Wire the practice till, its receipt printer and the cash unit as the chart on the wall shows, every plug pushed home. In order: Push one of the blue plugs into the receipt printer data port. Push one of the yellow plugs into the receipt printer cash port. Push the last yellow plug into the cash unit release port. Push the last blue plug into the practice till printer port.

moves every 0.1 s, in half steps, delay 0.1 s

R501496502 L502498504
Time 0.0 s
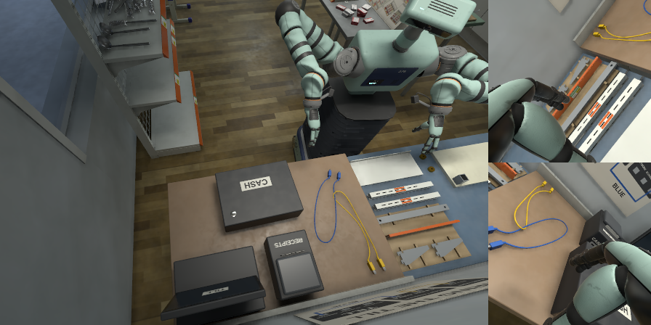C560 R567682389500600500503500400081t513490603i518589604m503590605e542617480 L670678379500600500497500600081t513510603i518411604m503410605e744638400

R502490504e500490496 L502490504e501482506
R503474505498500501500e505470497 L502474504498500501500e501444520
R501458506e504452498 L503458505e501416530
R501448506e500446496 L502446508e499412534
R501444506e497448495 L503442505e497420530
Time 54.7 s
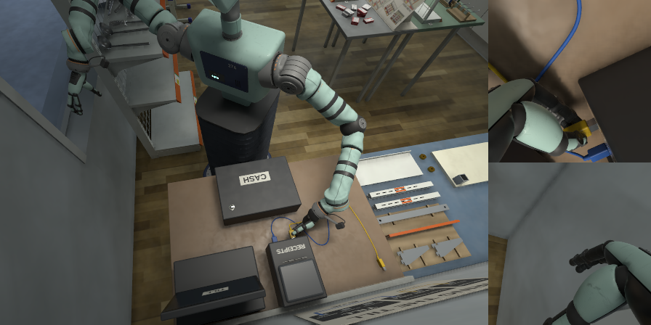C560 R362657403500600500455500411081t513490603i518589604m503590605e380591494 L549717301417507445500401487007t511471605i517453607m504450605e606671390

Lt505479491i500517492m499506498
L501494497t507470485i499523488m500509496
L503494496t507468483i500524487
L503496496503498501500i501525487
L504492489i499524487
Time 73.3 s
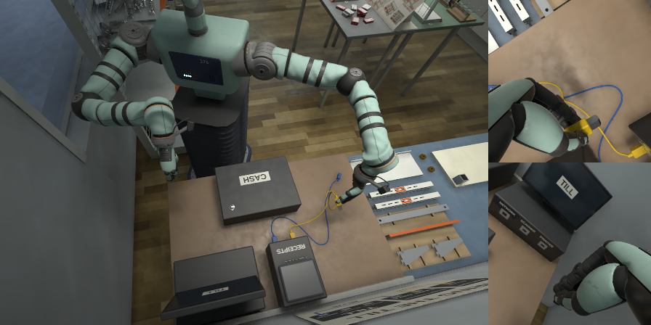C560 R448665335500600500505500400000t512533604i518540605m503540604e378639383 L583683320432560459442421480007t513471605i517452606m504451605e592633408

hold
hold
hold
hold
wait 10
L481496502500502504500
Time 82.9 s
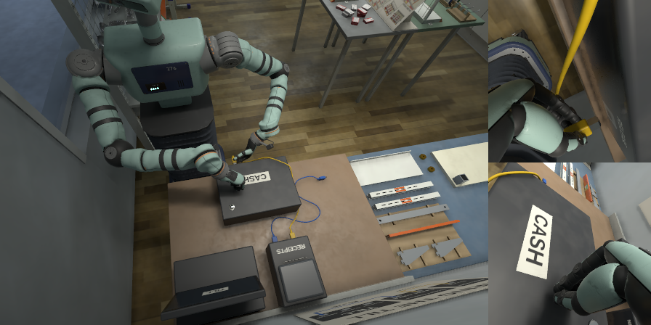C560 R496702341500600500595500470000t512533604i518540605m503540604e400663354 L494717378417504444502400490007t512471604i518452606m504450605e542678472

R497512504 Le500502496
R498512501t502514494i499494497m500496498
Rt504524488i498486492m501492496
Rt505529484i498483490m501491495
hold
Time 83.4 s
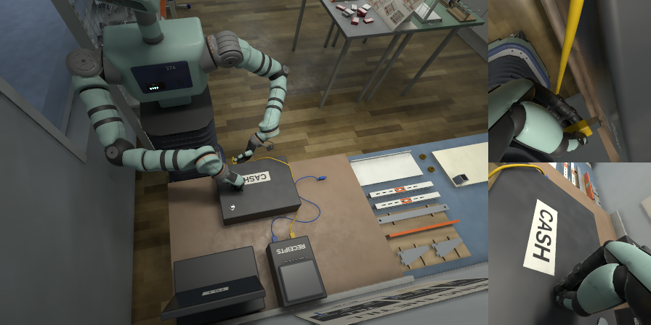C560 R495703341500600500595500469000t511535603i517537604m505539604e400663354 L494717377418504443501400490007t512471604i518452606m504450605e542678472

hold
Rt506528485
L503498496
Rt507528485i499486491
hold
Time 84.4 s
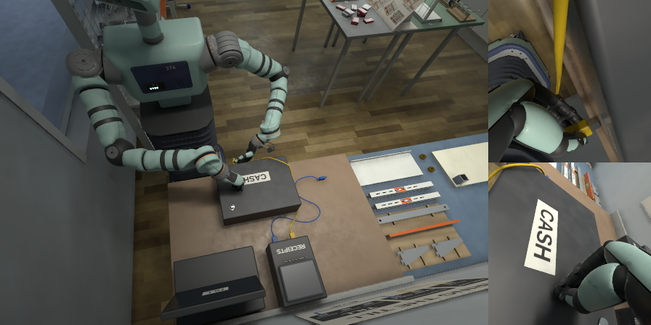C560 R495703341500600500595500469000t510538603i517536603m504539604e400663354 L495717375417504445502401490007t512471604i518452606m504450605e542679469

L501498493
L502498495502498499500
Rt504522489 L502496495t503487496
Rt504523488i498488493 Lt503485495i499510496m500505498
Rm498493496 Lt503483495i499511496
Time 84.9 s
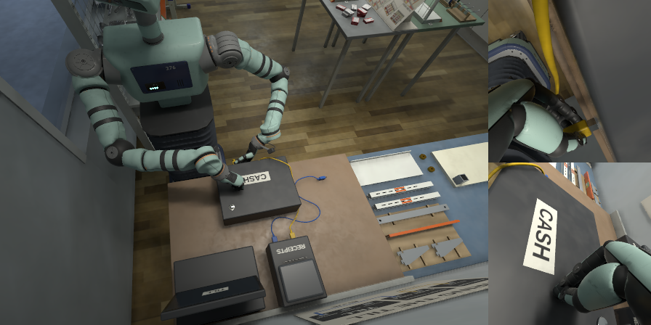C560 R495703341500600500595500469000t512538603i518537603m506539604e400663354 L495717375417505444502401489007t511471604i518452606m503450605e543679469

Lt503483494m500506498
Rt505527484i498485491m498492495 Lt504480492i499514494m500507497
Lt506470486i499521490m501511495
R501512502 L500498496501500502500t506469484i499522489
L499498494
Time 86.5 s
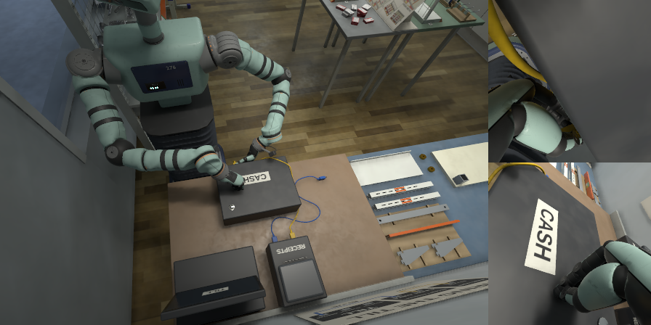C560 R495703341500600499595500469000t511539602i517536603m505540604e400664354 L496717371418506444503401486005t507469604i517452606m504450606e545678465

hold
R500502504 L498498492496500500500
R500494504 L498500496493502499500t509471486i499523489
R501488502 Lt507479491i499516493m500508496
R497482499 L500498496t505496498i500501498m500499498
R497474499 L509498505t505508500i501491499m500493499
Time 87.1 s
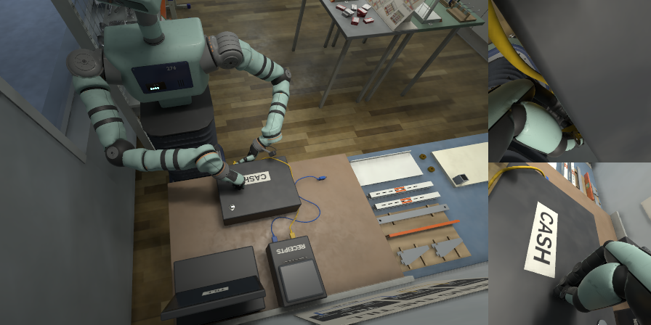C560 R496701342500600500595500469000t511539602i517537603m506541605e400663354 L496717371417504445502401489007t507471604i514452605m504450605e544679465

R498466501 L518494520t506509501i503490500m500492500
R497454504 L527488538t505509500i502490500m500493500e500480538
R494442505 L529476551t501505500i501496500m500497500e502470546
R482438509 L516450557t500501500e509450551
R469440510t504519490i499489494m498493496 L501428557e510438553
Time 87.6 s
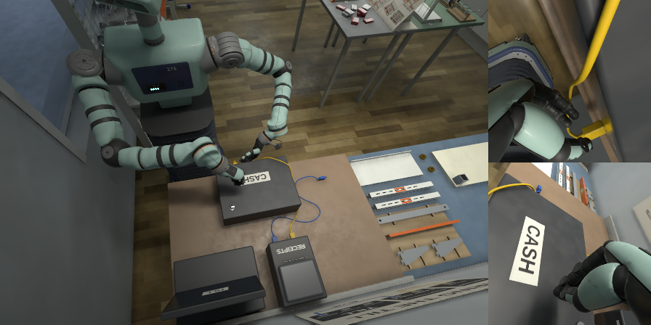C560 R494689342500600500595500469000t511539602i517537603m506541605e399657350 L503711381417505444502401489025t513480604i518442605m504442605e545670476

R459442511t502511494i500495497m498496498 L492424553e506440550
R453450514t501503498i501500500m499499500 L491430546e501446544
R460460513t501497500i502504502m501502501 L493444537
R471468509m500501501 L496458529
R483482506 L497476517
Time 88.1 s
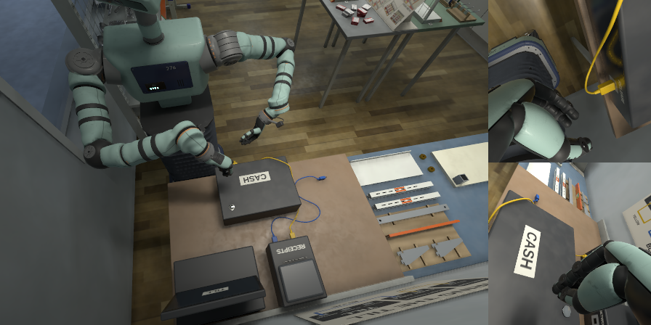C560 R484676345500600500595500469000t511538602i520540605m503542606e391652346 L502694393417505444502401489025t513479604i518442605m504442605e546656488

hold
Rt500499500
hold
hold
hold
L495496503
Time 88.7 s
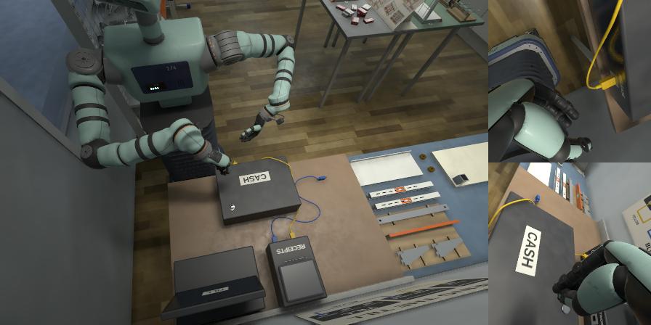C560 R484676346500600500595500469000t511537602i520540605m502542606e390651346 L502694393417504444502401489025t513479604i518442605m504442605e546656489

L495496504
hold
hold
R487494502500506500500 L516488497502502495500t499501500i500499500m500499500
R478490504500514500500m501499499 L539480493506506488500
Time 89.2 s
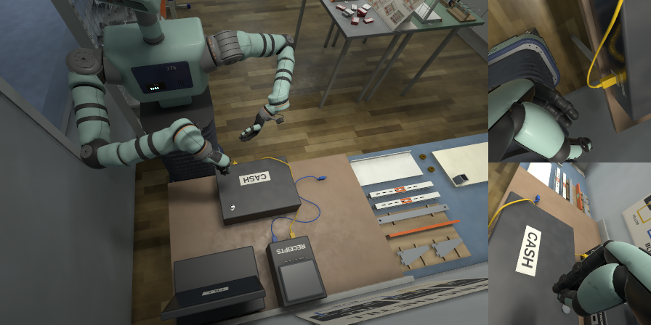C560 R482675346500600500594500466000t511537602i520540605m502542606e390651345 L505693393416507446499401488025t513479604i518442605m504442605e547654488

R469488506500522500500 L557474490509506482500
R463486507500526500500 L570468489510508480500e531446472
R457486507500530500500 L578462487511508477500e528446466
R455484508500532500500m500499500 L583460484512508474500e529440459
R455482508500532500500 L585458483512510474500e523438456
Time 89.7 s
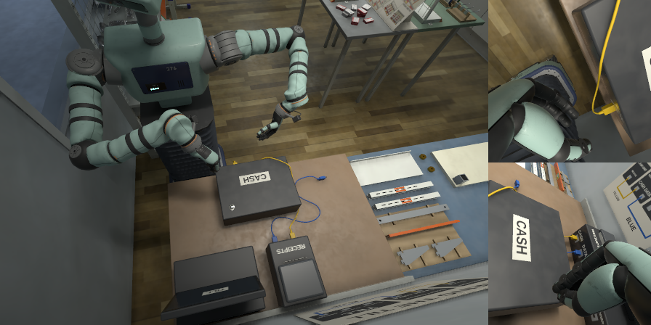C560 R472672347501600500581499442000t511537602i520540605m503542606e383648343 L526685389417531454477405478026t513480604i518441605m504441605e554638480

R454482511500532500500 L585458483512510474500e520444455
R453484509501532502500 L585460483512508474500e516446455
R455484508501532502500 L585460483512508474500e513448454
R460486508501530502500 L577464485513508476500
R466486508501524502500 L565468487510508480500
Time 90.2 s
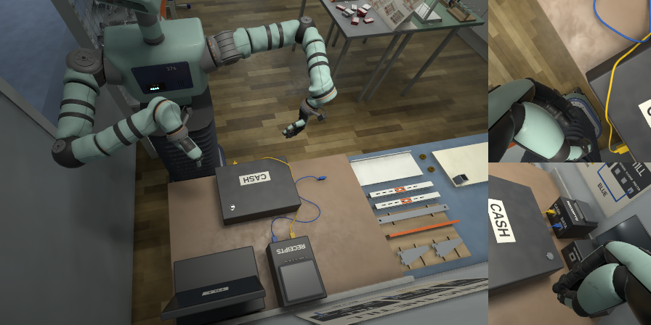C560 R461669350501600500561500421000t511537602i520540605m503542606e377639341 L549675384423553466454416471026t512480604i518441605m504441605e558624467

R470488508501520502500 L551474491507506483500
R478490504498514501500 L537480493505504487500
R488494503498508501500 L519488498503502492500
R495496503
hold
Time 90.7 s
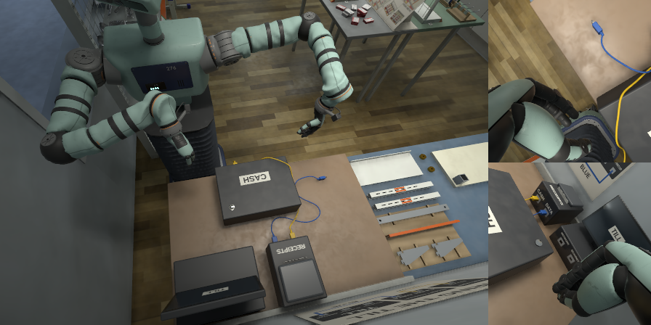C560 R457667350500600499553499415000t511537602i520540605m503542606e376633340 L556673383426560470447421470026t512480604i518441605m504441605e559618462

hold
B500500499
B502502490
B505506474
B508509458
B510511446
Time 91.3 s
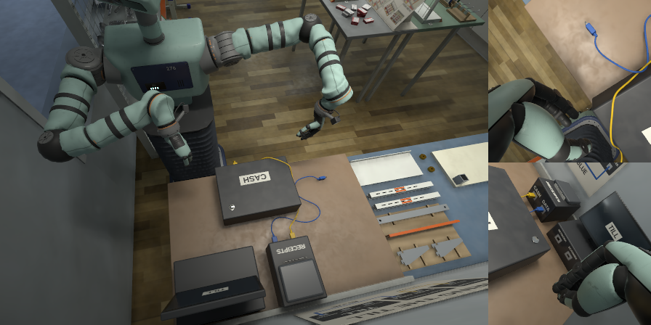C560 R452667347500600499547499412000t511537602i520540605m503542606e371634343 L554672372424560475445421474026t512480604i518441605m504441605e562618450

B512513439
B512513439
B511511445
B509509457
B505506473
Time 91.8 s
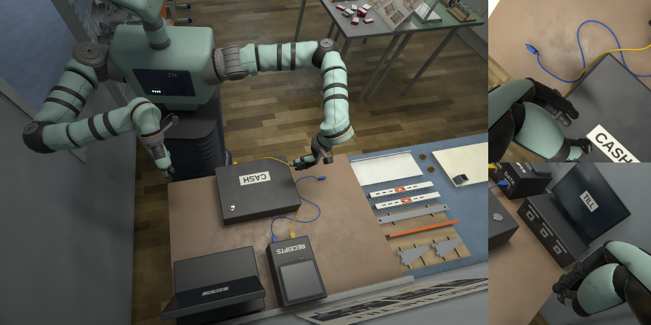C560 R440668338500600500529500404000t511537602i520540605m503542606e358633351 L544673343421560491441421485026t512480604i518441605m504441605e568619417

B502502489
R499496507500500500500
R498496505
hold
hold
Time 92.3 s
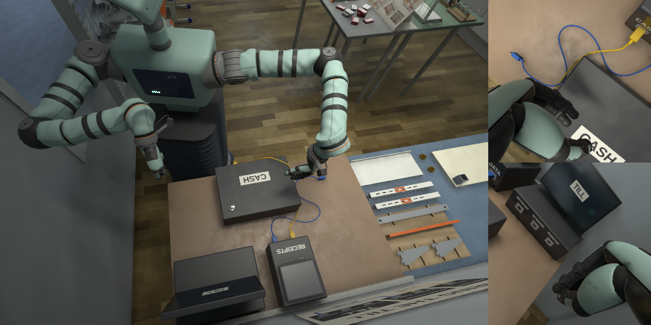C560 R437667338500600500526500403000t511537602i520540605m503542606e357633352 L542673339421560494441421487026t512480604i518441605m504441605e568619414

hold
hold
hold
hold
L499496503
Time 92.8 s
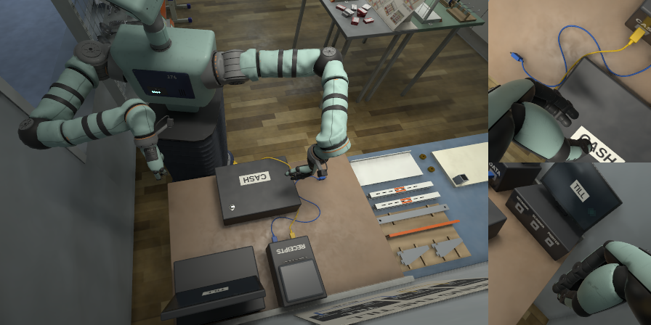C560 R437667338500600500526500403000t511537602i520540605m503542606e357633352 L542673339421560494441421487026t512480604i518441605m504441605e568619414

Rt500500501 L503500496496500497500
L506504490492502493500
L512506483489502490500
Ri499500500 L517508476482502486500
L522510467476506483500
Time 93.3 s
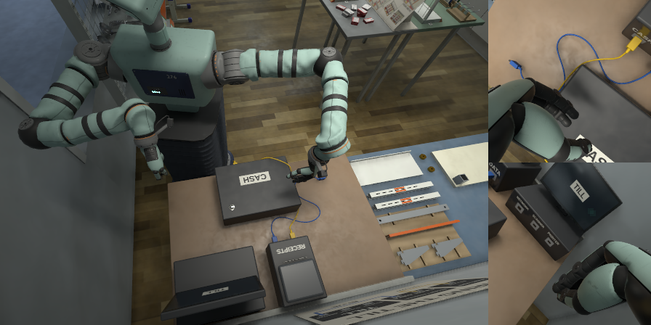C560 R437667338500600500526500403000t511537603i520540605m503542606e357633352 L544675335424564490436423493026t512480604i518441605m504441605e568619413

L527512460472508478500
L532508451467512474500e500506491
Ri500499500 L536504445463516469500e500506491
L538500440459522464500e500506491
L535492434455528457500e500506491
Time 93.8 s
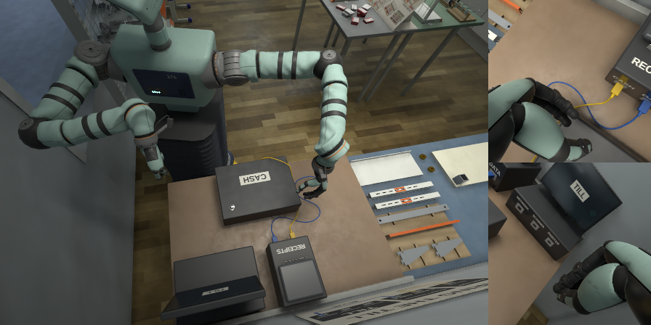C560 R437667338500600500526500403000t510537603i519540605m503542606e357633352 L555678319440577476420446527026t512480604i518441605m504441605e567620411

L531484430451536453500e500506491
L522474430449544449500e500506491
L510464433448552443500e499504489
L496458437449562436500e499504489
L480456445451570430500e499508485
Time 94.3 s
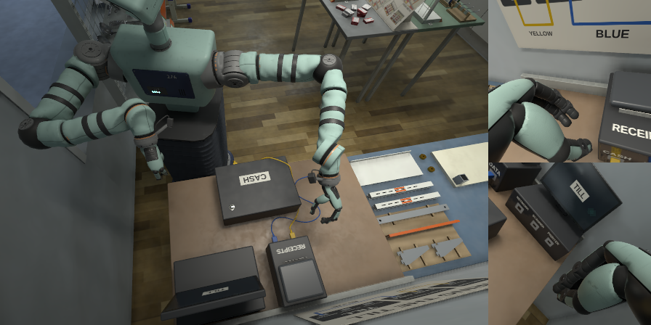C560 R437667338500600500526500403000t510537603i519540605m503542606e357633352 L561673301464585461429502570026t512480604i518441605m504441605e567620407

L466458457453576425500e500512487
L452466470457584421500e499510485
L440478487462590416500e498506483
L436494504465592413500e498504487
Rt500499499 L434514525471596412500
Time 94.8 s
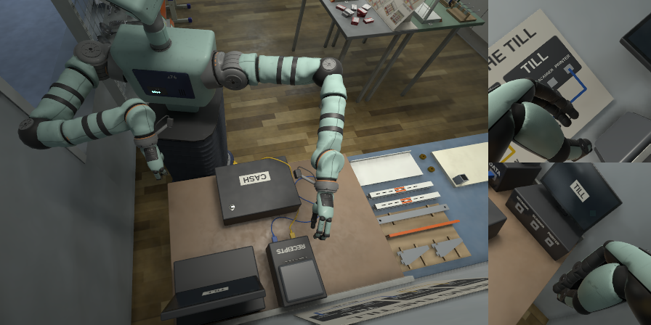C560 R437667338500600500526500403000t510537603i519540605m503542606e357633352 L550665291490582444521557579026t512480604i518441605m504441605e566621403

Ri501500500 L443530543477600416500
L456548561485600418500
L474562575491600422500e497498484
L494566585499598429500e496494482
L516566592508594434500e497496488
